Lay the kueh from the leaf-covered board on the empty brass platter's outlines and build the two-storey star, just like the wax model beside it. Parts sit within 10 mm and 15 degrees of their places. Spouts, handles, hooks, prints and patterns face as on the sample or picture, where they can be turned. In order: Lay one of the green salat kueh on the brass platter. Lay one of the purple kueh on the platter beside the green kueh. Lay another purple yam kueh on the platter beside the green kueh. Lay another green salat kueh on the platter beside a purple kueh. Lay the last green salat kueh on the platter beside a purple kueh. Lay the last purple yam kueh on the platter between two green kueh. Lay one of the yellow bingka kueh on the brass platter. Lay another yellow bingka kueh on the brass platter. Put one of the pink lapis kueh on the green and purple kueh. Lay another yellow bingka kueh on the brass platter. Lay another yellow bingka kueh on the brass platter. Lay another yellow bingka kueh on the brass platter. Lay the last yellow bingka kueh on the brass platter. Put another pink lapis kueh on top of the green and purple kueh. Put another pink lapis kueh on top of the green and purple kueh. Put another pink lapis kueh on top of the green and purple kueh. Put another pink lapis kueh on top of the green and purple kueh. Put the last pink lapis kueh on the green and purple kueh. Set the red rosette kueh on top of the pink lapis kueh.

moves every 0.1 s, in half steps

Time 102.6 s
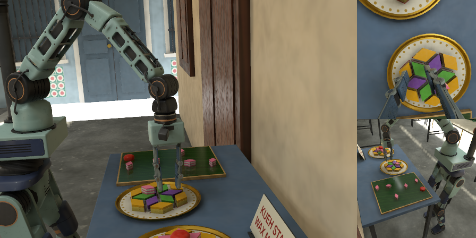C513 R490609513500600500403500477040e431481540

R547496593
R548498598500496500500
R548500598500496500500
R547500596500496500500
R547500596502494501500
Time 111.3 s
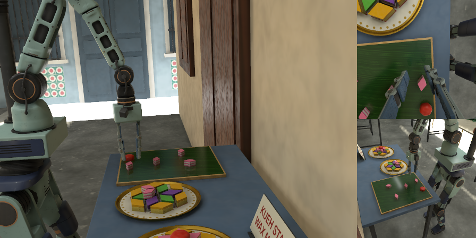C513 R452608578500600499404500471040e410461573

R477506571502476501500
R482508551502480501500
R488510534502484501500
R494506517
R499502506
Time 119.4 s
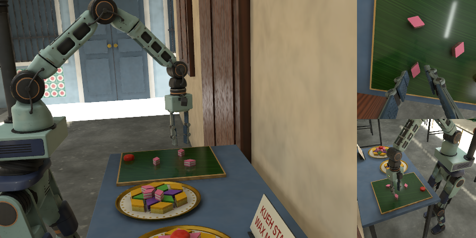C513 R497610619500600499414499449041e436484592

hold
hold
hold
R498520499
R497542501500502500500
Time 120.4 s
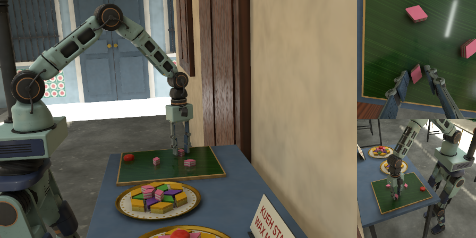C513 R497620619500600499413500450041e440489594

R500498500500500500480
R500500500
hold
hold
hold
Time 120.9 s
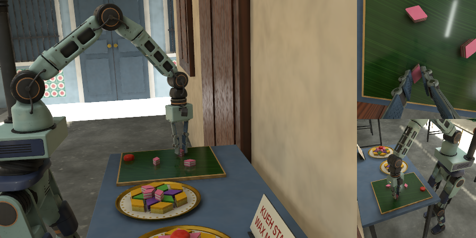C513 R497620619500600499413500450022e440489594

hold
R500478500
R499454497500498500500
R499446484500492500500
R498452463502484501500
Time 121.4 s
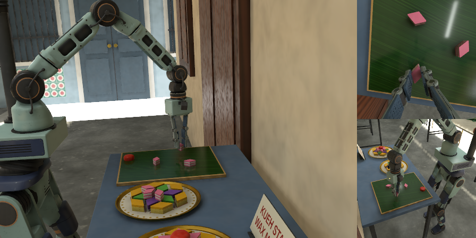C513 R497612618500600499415500448021e437485592

R496468438502474501500
R493482417500466500500
R491492403499464502500
R490496391499464502500
R490498387500464500500
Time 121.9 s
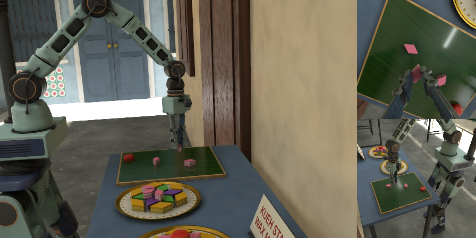C513 R495607595500600500434500425021e434477577

R490498387500464500500
R491498389499464502500
R491500389499464502500
R489500388499464502500e489498426
R490500387499464502500e487500425
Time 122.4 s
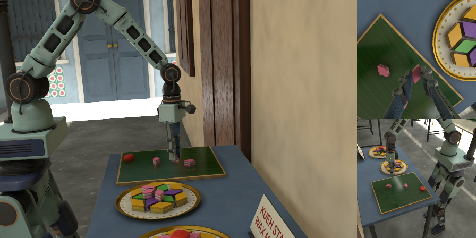C513 R492607564500600500463500407021e431475558

R490500387499464502500e486502431
R490502387500464500500e484504435
R490502387500464500500e484508435
R490502387500462500500e484512437
R491504398500462500500
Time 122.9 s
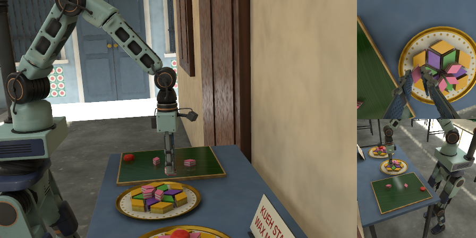C513 R489607533500600500497500400021e426477540

R492506414500464500500
R495508436499470502500
R497510459500478500500
R498506481498488499500
hold
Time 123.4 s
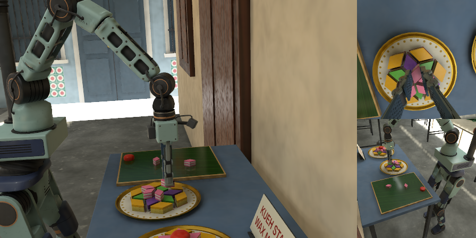C513 R488609518500600500521500402021e424480530

hold
R500500500
R498504499
R498520499
R498536499
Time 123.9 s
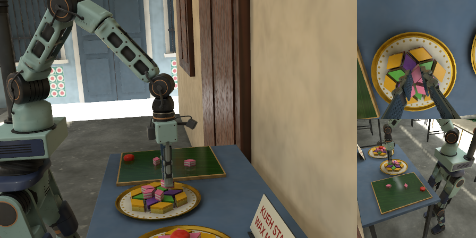C513 R488611518500600499521499402021e425481530

R499536497
R498526499502500501509
R500512500
hold
hold
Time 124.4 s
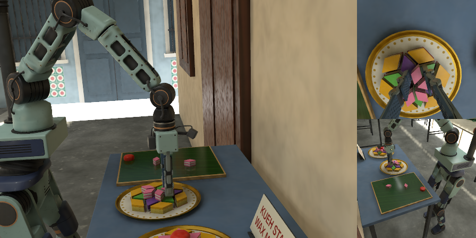C513 R487616518500600500520500402031e427484528

R500494500
R500474500
R501456503500500500509
R504460515498498499500
R509476533500496500500
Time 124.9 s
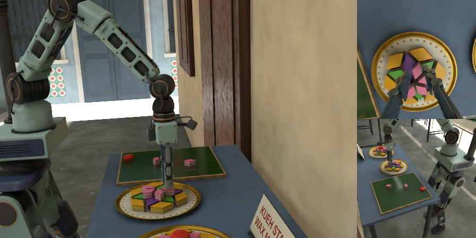C513 R488609519500600500521500402038e425480531

R516488559500492500500
R518496577500490500500
R523498595500490500500
R527498601500490500500
R528498604500488500500
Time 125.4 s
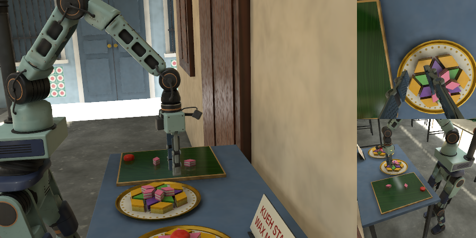C513 R493608540500600500529500404040e429479541

R527500606500488500500
R528502604500490500500
R527502606502490501500
R526502603502490501500e527516537
R526502603501490498500e526516539
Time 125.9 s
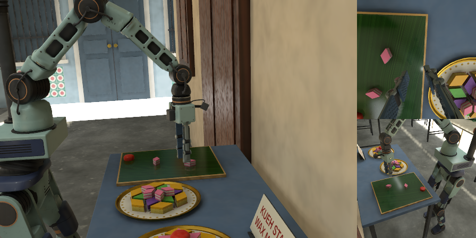C513 R501608569499600500539500408040e436482553

R524504593501490498500
R521506581501490498500
R515508558500490500500
R508508539
R505506518
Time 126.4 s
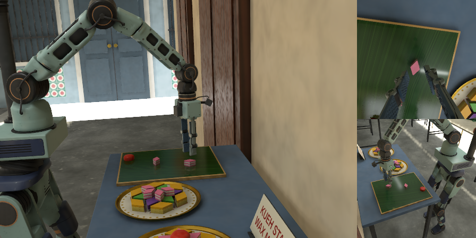C513 R505609588500600499547500411040e442486562

R503502504501498498500
hold
hold
R498522499
R496544498
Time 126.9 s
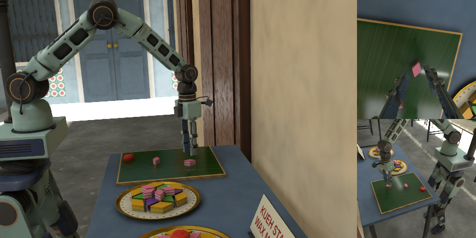C513 R506611589500600500547499412040e443487562

R498550499
R500538500
R500520500
hold
hold
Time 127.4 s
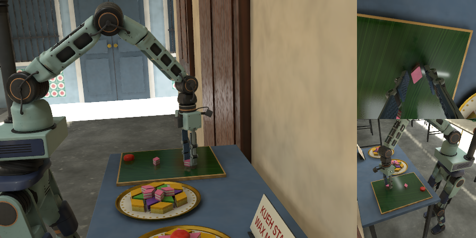C513 R506620589500600500547500412040e446491563

R500500500500500500481
hold
hold
hold
hold
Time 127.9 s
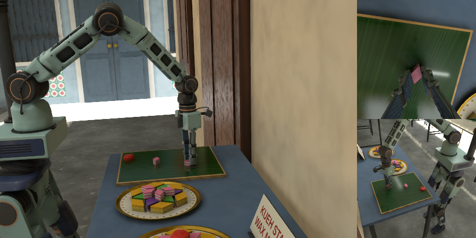C513 R506620589500600500547500412022e446491563

hold
R500476500
R499452497
R495446487500494500500
R491452472502486501500
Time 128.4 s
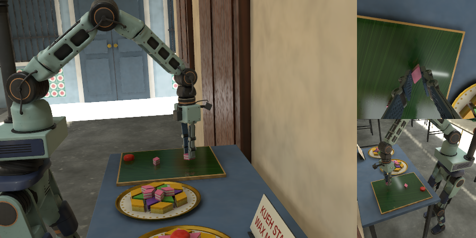C513 R505612588501600500549499413021e442487562

R486468451501480503500
R479482432499476502500
R474492419500472500500
R472496409500470500500
R471498407502472501500
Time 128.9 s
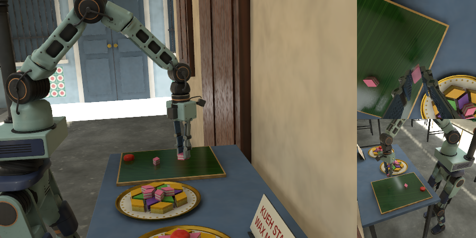C513 R499607569500600500568500427021e435481550

R471500408501472503500e471494440
R472500409499472502500e470496442
R471500407500472500500
R472502409500472500500
R471502411499472502500
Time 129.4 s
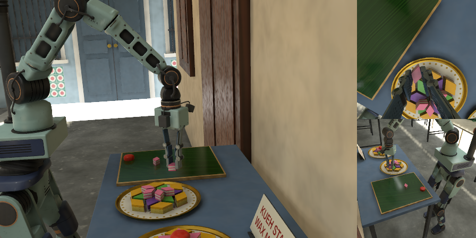C513 R491607544500600500585500447021e426479534

R472504418499472502500
R476506429500472500500
R483508448500478500500
R491508467498484499500
R496506485498490499500
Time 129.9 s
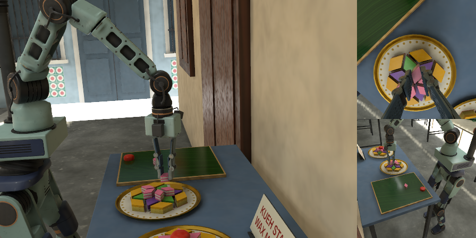C513 R486609527500600500594500467021e421480525

hold
hold
hold
R500520500
R498538499
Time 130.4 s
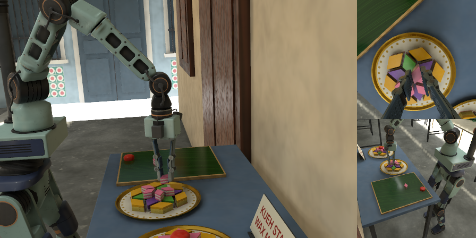C513 R486610526500600500595500469021e421481524

R498538499
R499524497500500500509
R500512500
hold
hold
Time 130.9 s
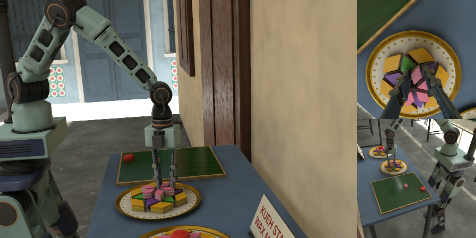C513 R485616526500600500595500469031e424484523

R500496500
R500476500
R499456502500500500511
R497458516500498500500
R493476532500496500500
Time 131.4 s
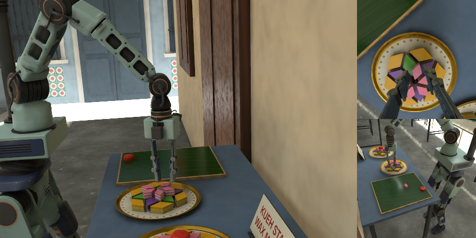C513 R485609527500600500595500470042e421480525

R492488558500494500500
R488494581500492500500
R484496599502490501500
R482498602502490501500e509486537
R482500607500490500500e512488541
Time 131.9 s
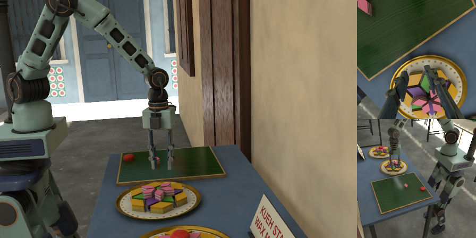C513 R482608549500600500597500477042e422475535

R482500609500490500500
R481500610502492501500
R482500609502490501500
R482502609500490500500
R482504607500490500500
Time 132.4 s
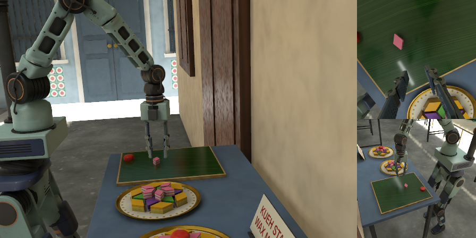C513 R477608579500600499599500486042e426473549

R484504599502490501500
R487504583502492501500
R490508562502494501500
R494510541500494500500
R496506518
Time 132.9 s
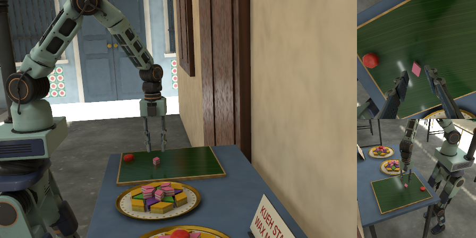C513 R473610599500600499600500493042e430475560

R498502504
hold
hold
R500522500
R499542497502498501500
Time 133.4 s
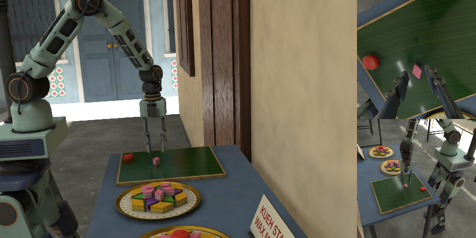C513 R473611599500600500600500494042e432476560

R499548497
R500538500
R500522500
hold
hold
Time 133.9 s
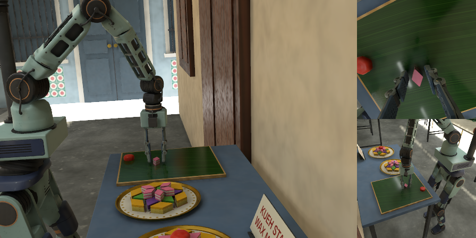C513 R473620599500600500600500494042e436480561

R500500500498500499482
R500500500
R500500500500500500500
hold
hold
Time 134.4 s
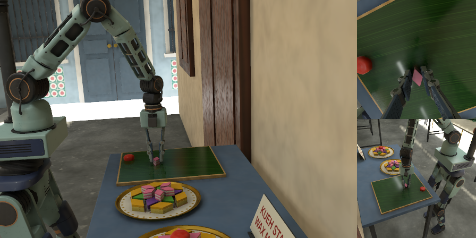C513 R473620599500600500600500494024e436480562

hold
R500476500500500500497
R501452498500500500496
R501444485500498500509
R502452468500496500500e468476465
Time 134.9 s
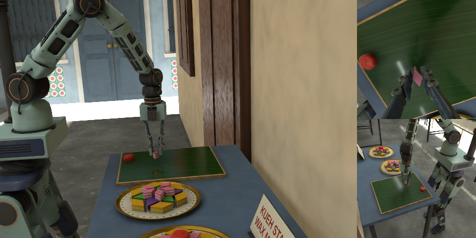C513 R473612598500600500600500495022e431476559

R504468444500492500500
R506484427500490500500
R506492412502490501500
R507496401500490500500
R506498399499490502500
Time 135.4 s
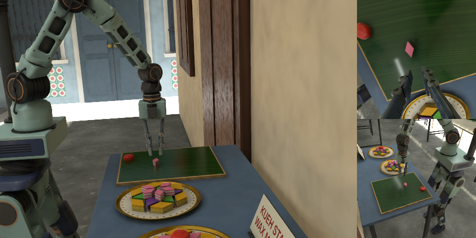C513 R475607577500600500600500503023e424472546

R506500399499490502500
R506502399500490500500
R505502401498490499500
R506502399498490499500
R507502401500492500500
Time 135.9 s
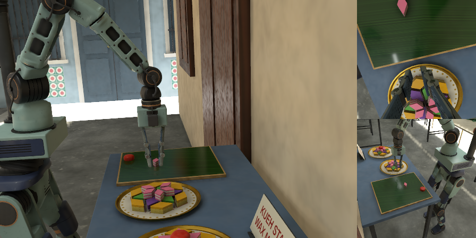C513 R476607550500600500599500513023e418474532

R506502408500492500500e482518449
R504506422498490499500e485518457
R504508444498492499500
R502510463498494499500
R501506483
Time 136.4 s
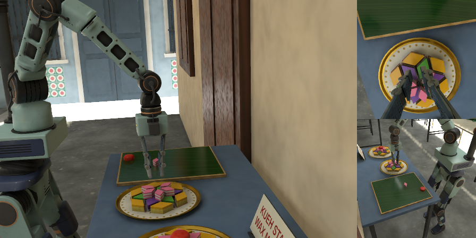C513 R477609531500600500598500521023e414478522

hold
R500500500
hold
R499500502499500502519
R499496515499502502500
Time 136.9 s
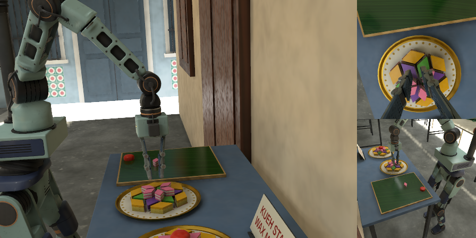C513 R477609531500600500598500521023e415478522

R499492530500504500500
R497492552501506498500
R495496571500508500500
R493500585500510500500
R493500594500510500500
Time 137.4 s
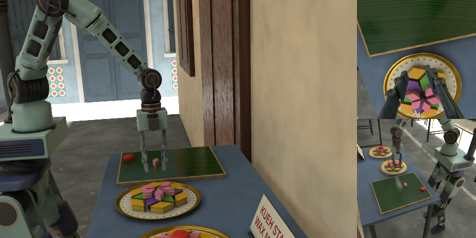C513 R476608546500600500599500515042e417475530

R494498597500508500500
R494500597502508501500
R494502597502508501500
R495502595500508500500
R494502597500510500500
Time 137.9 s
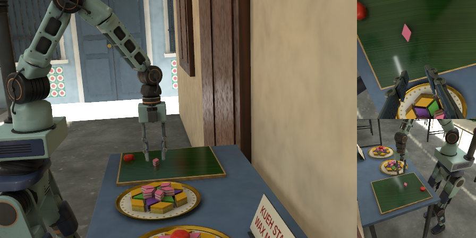C513 R475608572500600499600500507042e423473544

R493502594502510501500
R493502585502508501500
R493504574500508500500e519508534
R497508554501508498500e516508523
R499510535e512508517
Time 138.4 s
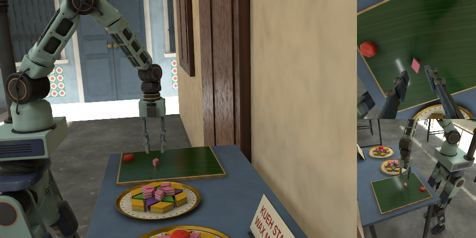C513 R473609593500600499600500498042e429474555

R499506517502502501500e506504510
hold
hold
hold
hold
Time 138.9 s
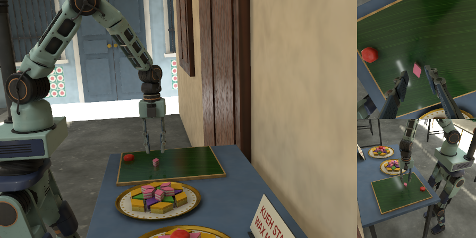C513 R473610595500600500600500497042e430475557

R500524500500500500497
R498544499
R500548500
R500538500
R500522500
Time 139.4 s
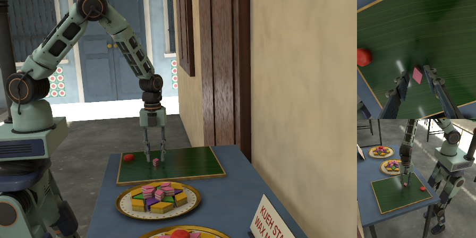C513 R473619595500600500600500497039e435479558

R500508500
hold
R500498500500500500483
hold
hold
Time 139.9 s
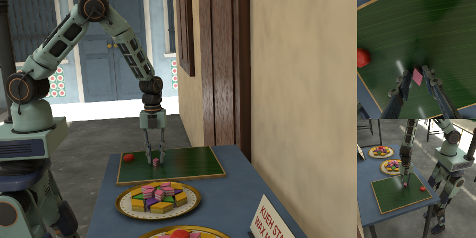C513 R473620595500600500600500497026e436480559

hold
hold
hold
R500476500
R502452496
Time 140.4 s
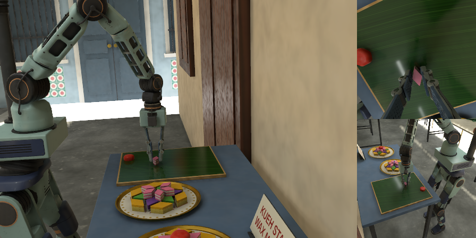C513 R473616595500600500600500497023e434479558

R501446485500498500500
R501454470500496500500
R503468448500494500500
R505482429500492500500
R507492415500490500500
